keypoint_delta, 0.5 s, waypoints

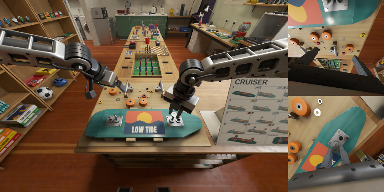R 135 356 246, 1 100 1, 77 0 -64, 24. L -152 298 357, 14 88 45, -95 0 31, 110. Base. Head 0 45. Camera 468, 0 71 71, 100 0 0

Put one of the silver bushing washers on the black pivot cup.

R500506501514500506486500494 L500500500 B500500500 E499500
